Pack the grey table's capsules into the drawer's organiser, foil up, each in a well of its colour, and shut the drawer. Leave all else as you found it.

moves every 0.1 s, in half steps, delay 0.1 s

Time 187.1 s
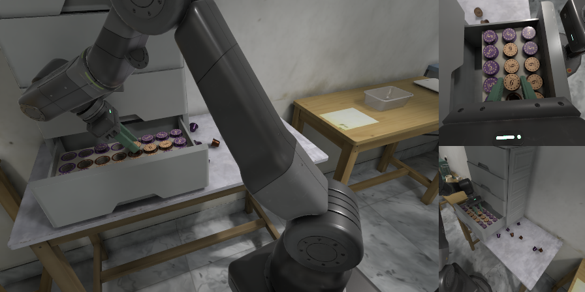C535 R444601393548586519537500407036e485505342

R497508496
R499504497
R501504498
R503502499500500500509
R503500499
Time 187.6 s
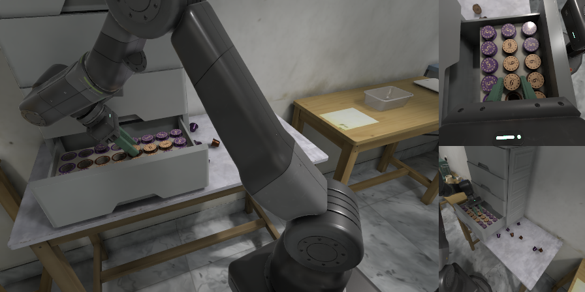C535 R443604393548586519537500407036e483506342

hold
hold
hold
hold
R507476499503506504500
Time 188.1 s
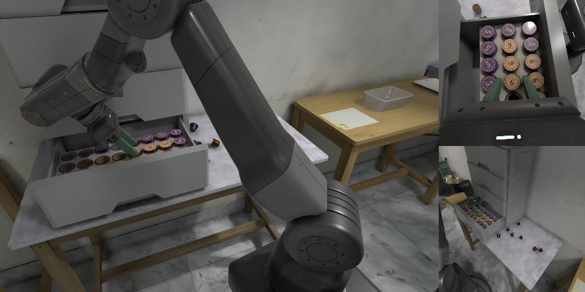C535 R443604393548586519537500407045e483506342

R513454500507512508500
R525452500515526519500
R536462501520540526500
R545474506523552533500
R547488509524560536500
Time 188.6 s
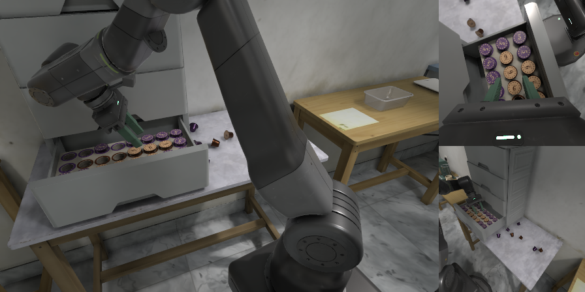C535 R449594393538590519512515402045e494499340

R545494513520564535500
R542496515517564536500
R542498520512566536500
R542500520509568534500
R541500522507568533500
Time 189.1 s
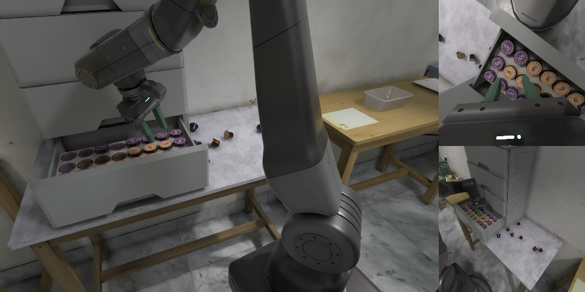C535 R460593398517597517447524418045e511491338

R540500523505568532500
R541500522503568533500
R541502522501568532500
R539502521497570530500
R539504521495570531500
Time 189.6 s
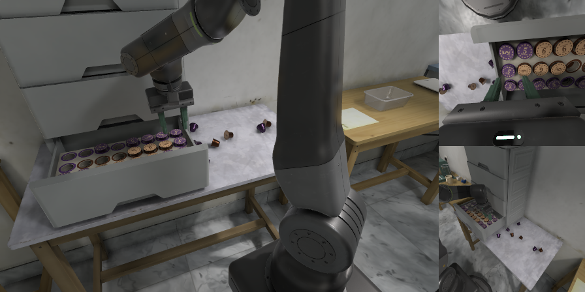C535 R471594404497599515405502470045e523487337

R540506519492568532500
R538506518490568531500
R534508518487568529500
R531510519484568530500
R529514518482566529500
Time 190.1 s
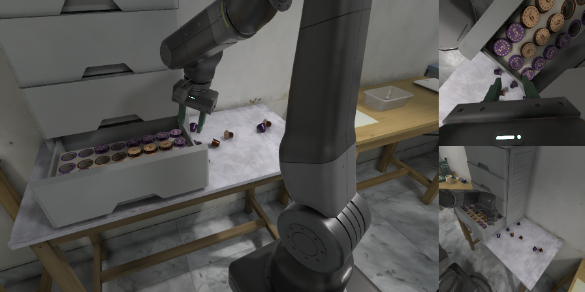C535 R481596409477596513410474535045e531486336

R526518516479566527500
R519522515476566528500
R515526515473564529500
R512532516470564527500
R509536514466562525500
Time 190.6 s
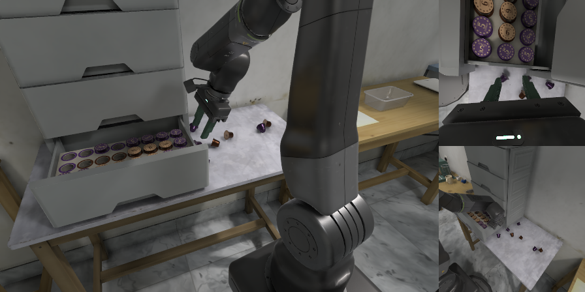C535 R486603414458590512464472589045e533487343

R505542512464562524500
R501546512464560524500
R498548508465554522500
R497548505470544518500
R496548503477532513500
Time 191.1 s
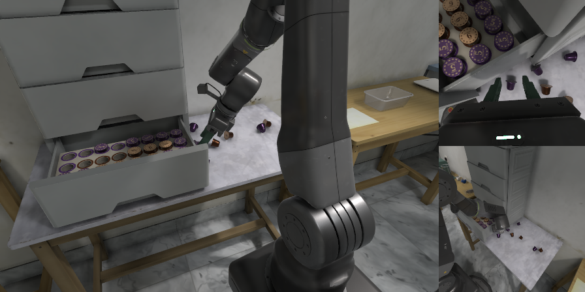C535 R487615417446584509515499599045e531490355

R498542499484522509500
R499524497
R501506498497502501500
hold
hold
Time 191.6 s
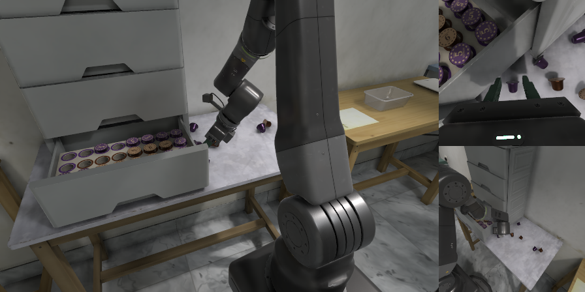C535 R486622418442581508528510596045e529494364

hold
hold
R499500497
R497500496
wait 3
R500518500500504500500
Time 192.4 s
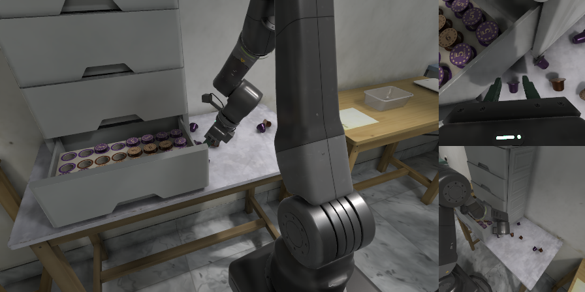C535 R486622417443581508527510596045e528494364

R498536499500506500500
R499540497
R500532496
R500522496
R499512497
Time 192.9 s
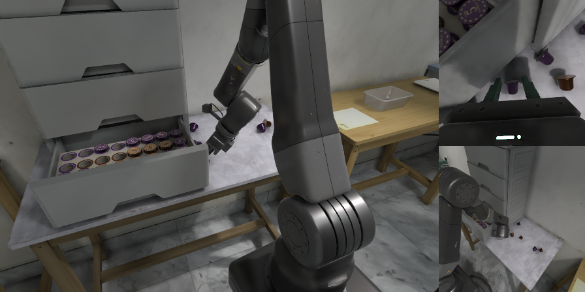C535 R485631417443582509530510595045e526498370

R501506498
hold
hold
R499498497502500501489
hold
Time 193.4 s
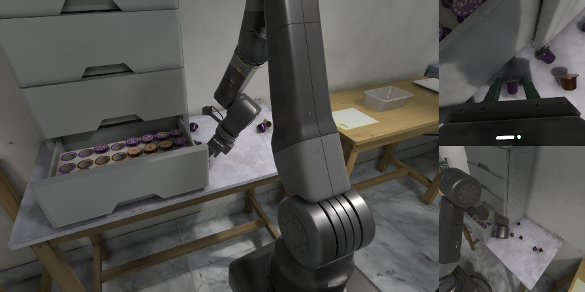C535 R485632417443581510530510595045e526499372

R500500500500500500500
hold
hold
R501498498
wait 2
R503478499
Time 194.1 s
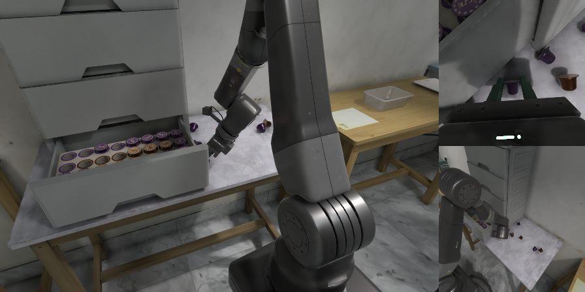C535 R485632417443581510530510595037e526499372

R508454502
R529442502503498499500
R553444503504494500500
R581456500507490499500
R603474498508486498500
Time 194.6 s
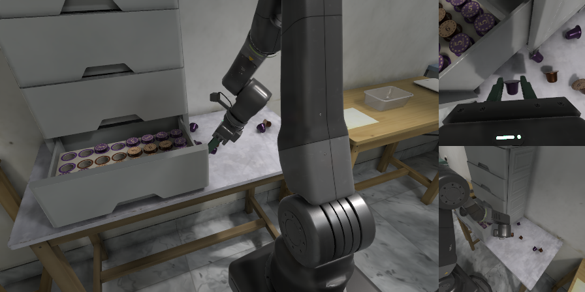C535 R496619418442581510526507596037e534492361

R613488497508486498500
R611500496508486498500
R586516496506488497500
R556532498504492497500
R528542499
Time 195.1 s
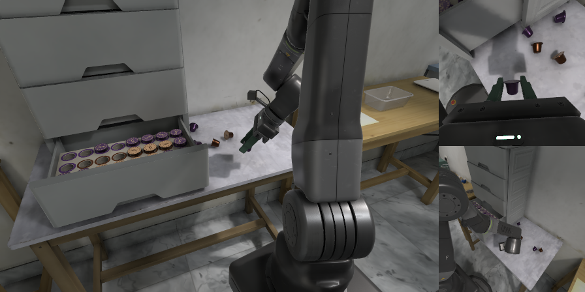C535 R521621417443582509515500599037e545493364

R510544498
R501540498
R498532499
R498522499
R499514497500500500508
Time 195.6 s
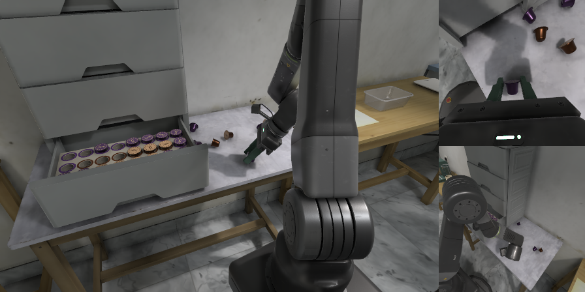C535 R522631417443582508515500599037e546497374

R499508497
hold
hold
hold
hold
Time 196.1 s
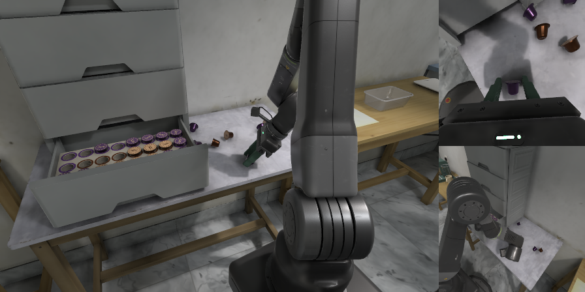C535 R522632417443582508515500599045e546498375

R501474498501500498500
R501452498499500493500
R499446497496500482500
R499452497494500472500
R501464498491502461500
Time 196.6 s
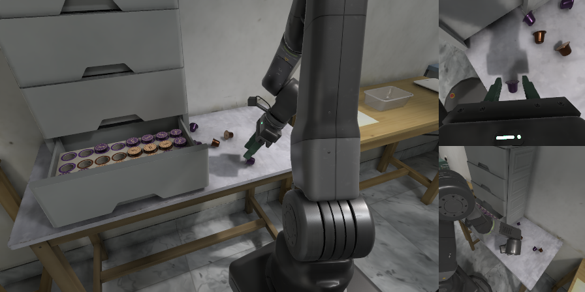C535 R523623417451587506515501599045e544493365

R503478499491502452500
R502488501490502447500
R503492499490502442500
R504496500490502434500
R504498500490502429500
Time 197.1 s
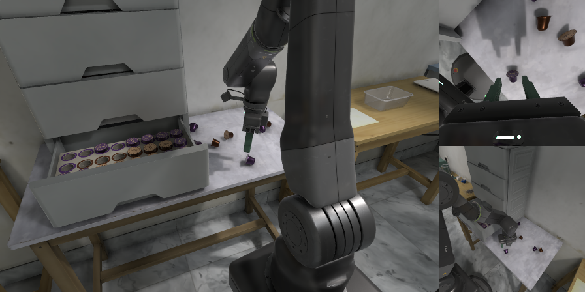C535 R523618417497600498517503599045e533490356

R504500500491502432500
R504504500494502440500
R504516500496500457500
R503526499496500473500
R503518499499500486500
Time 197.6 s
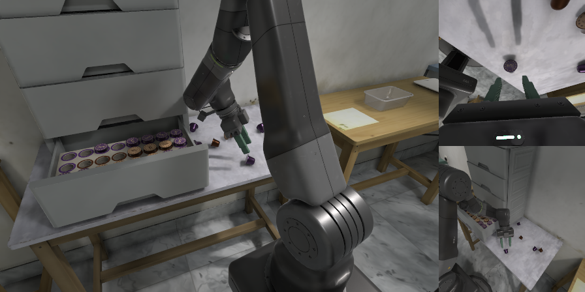C535 R524620417548587491518500598045e516498366

hold
R502500496
hold
hold
hold
R502518496499498502500
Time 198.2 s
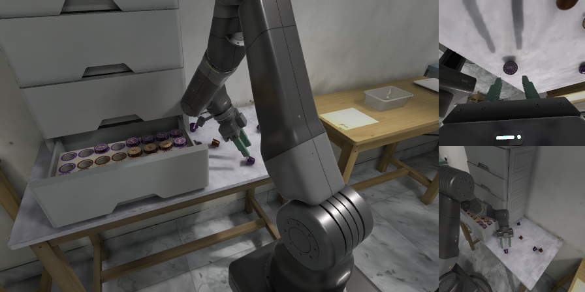C535 R524622417551585491518500598045e513500368

R502536496
R501540498499498502500
R501532498
R501522498
R501514498
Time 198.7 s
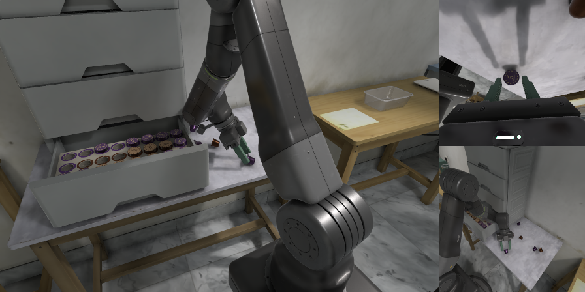C535 R524630417550586491517501599045e510504373

R501506498
hold
hold
R501500498502500501490
hold
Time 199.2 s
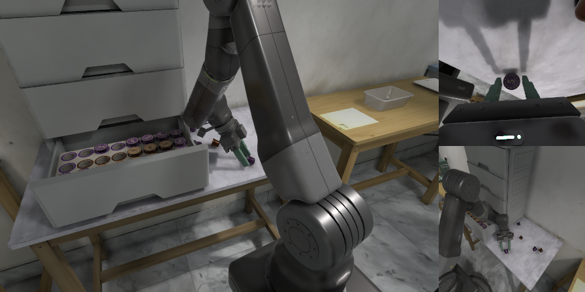C535 R524632417550586491517500599045e509505374

hold
hold
hold
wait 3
R497474496499498502500
R490448493499498506500
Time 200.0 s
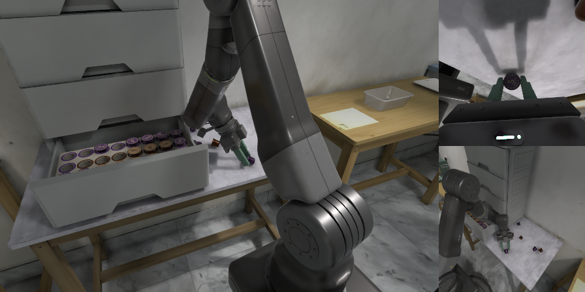C535 R524630417550586491516500599037e510504372

R475428482499494515500
R458418473498490524500
R435414465497488530500
R415416464495488531500
R401422465493488530500
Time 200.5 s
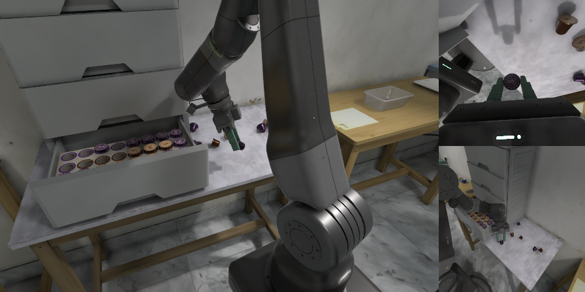C535 R509609409530595493507505600037e521491352

R394428466494488528500
R388436467492488528500
R384446467492488528500
R378460464493488530500
R375470463493488530500
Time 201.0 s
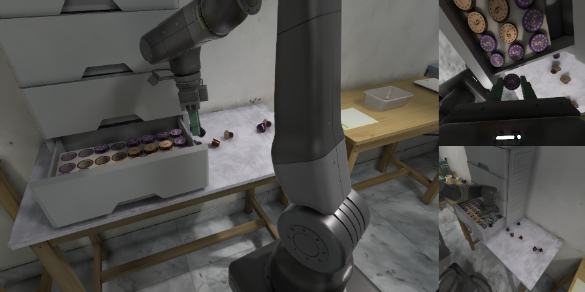C535 R482593401508599490494510599037e523488343

R373478462494488533500
R374488460495488534500
R374494460495488534500
R372500459495488534500
R372504459497488535500
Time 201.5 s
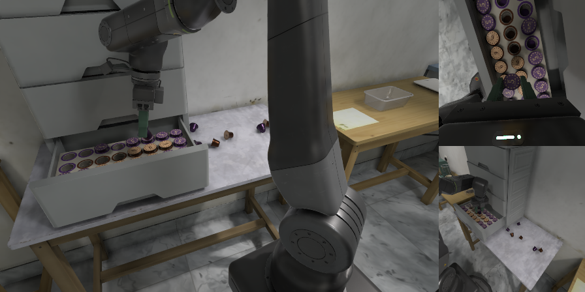C535 R448589390480597485479511597037e518489340

R371508461497490535500
R373510462497490535500
R377512464498490533500
R388516467500492530500
R403522473499494527500
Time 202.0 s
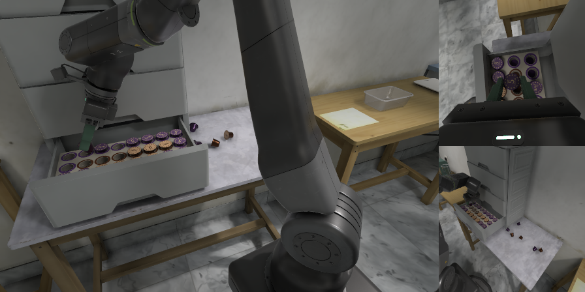C535 R411592379452585480466503594037e504494342

R432528482499496520500
R462534491499498511500
R484524496499500506500
hold
hold
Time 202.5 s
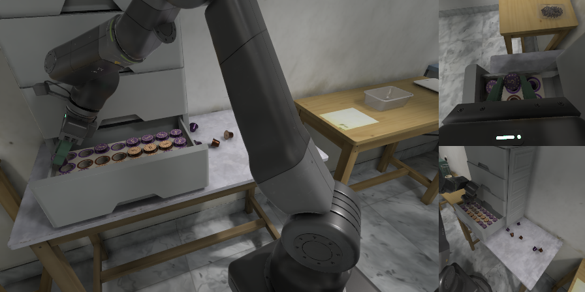C535 R400598376444580478463500593037e497498344

R503500499
hold
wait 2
R504498500
hold
hold
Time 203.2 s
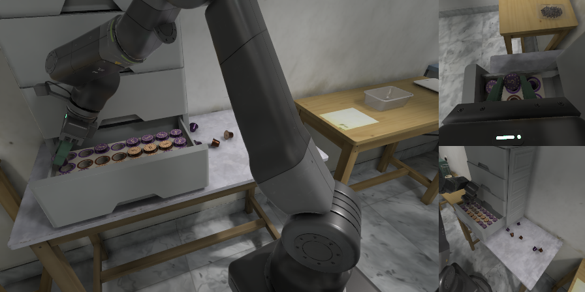C535 R400598376444580478464500593037e497498344

hold
R506510501502498501500
R510522503
R508524502
R504518502
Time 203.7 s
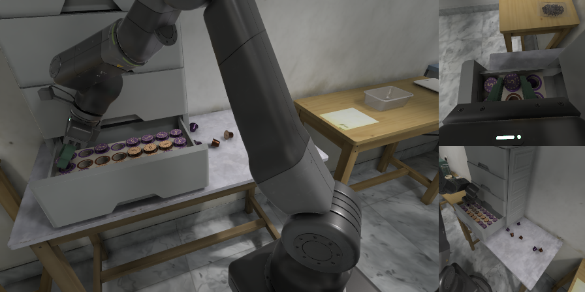C535 R401602377444580478463500593037e496499345

R504510502
R504506500500500500505
hold
R503500499
R503500499
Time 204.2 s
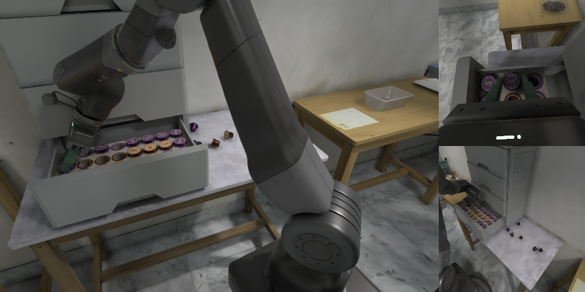C535 R402604377444580478463500593042e495500346

hold
hold
hold
R510476503500502500500
R521456507
R546450516501506498500
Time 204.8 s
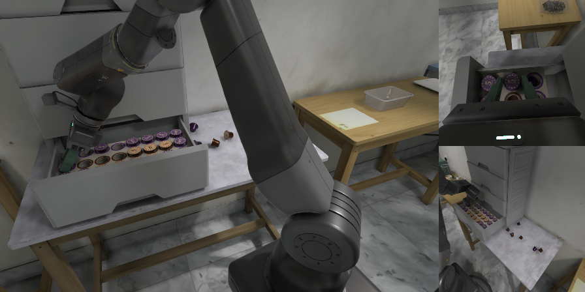C535 R403601377444580478463500593042e498498345

R573460525500510496503
R596472533498512495500
R608484540498514495500
R613490542498516495500
R615494543499516493500
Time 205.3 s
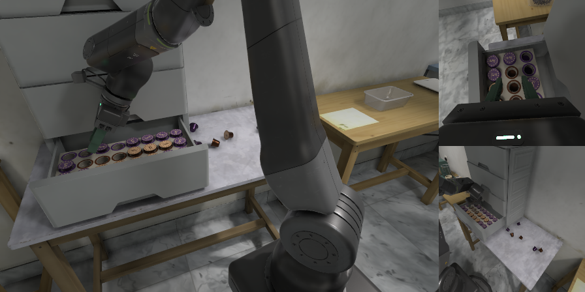C535 R426593386445582483474502596045e515490342

R615498543499516493500
R614500545501516494500
R613500547501516494500
R612502549499516493500
R610508552499516493500
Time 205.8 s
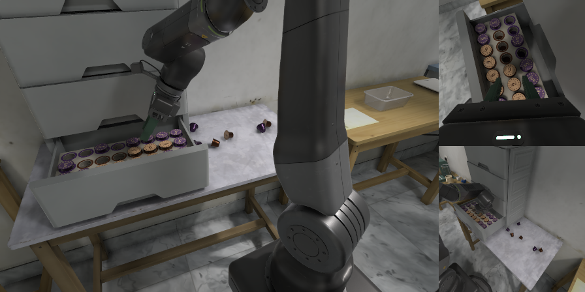C535 R453593397447584491487503599045e527487340

R609512556501516494500
R604518560501516494500
R597524568500516491500
R586536577500516487500
R573546584501514485500
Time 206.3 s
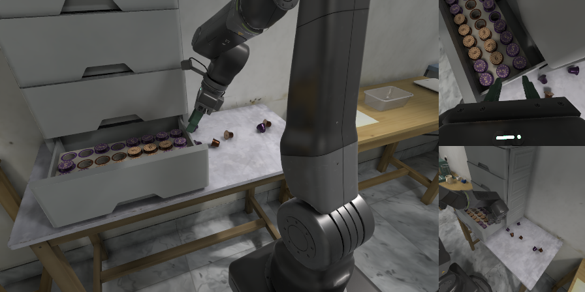C535 R484598415452588499504504600045e533488348

R554558590500512482500
R534566593501512480500
R514570584502510479500
R502566569502506479500
R496556546502504483500
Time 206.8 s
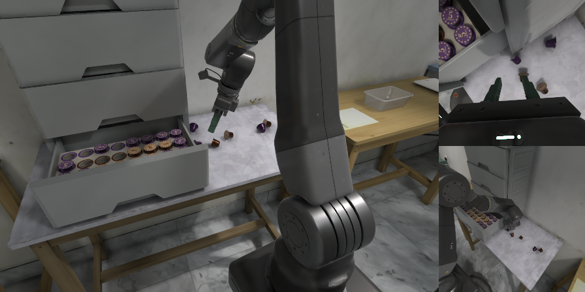C535 R495614438468595503515502599045e525497369

R494546524503502490500
R495526509
hold
hold
hold
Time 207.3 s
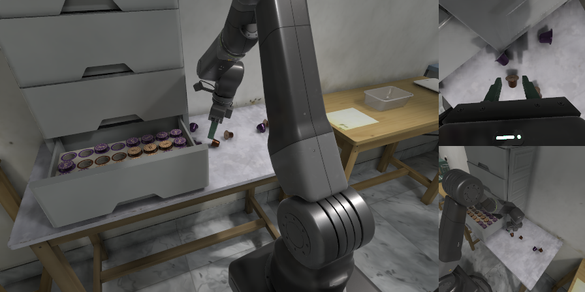C535 R494622443474596504517500599045e522501374

hold
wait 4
R498518499500502500500
R498536499500504500500
R498540499498504499500
R501532498
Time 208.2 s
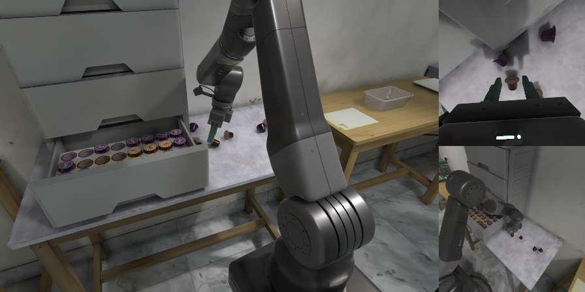C535 R494628443475597504519501598045e520503378

R501522498
R501514498
R501506498
hold
hold
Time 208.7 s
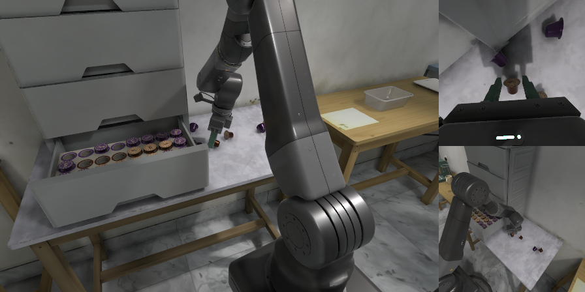C535 R494632443475597504519501598045e519505380

R501498498502500501490
hold
hold
R500500500
hold
hold
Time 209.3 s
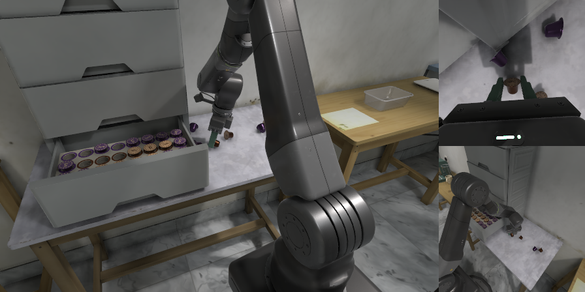C535 R494632443474597505519500598036e519505380

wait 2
R502476496
R506454494
R523440478
R543442462500498500500
R566456440
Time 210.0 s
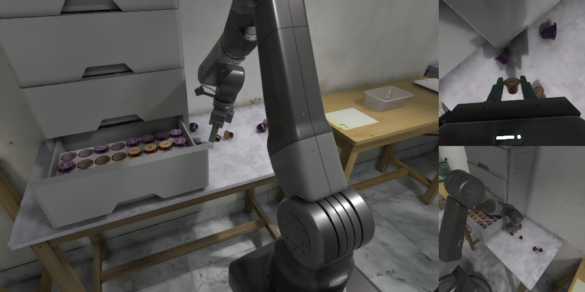C535 R497623440474596505519500598036e525498371

R580476427500496500500
R588490420
R584500423498496499500
R567516438
R544530460
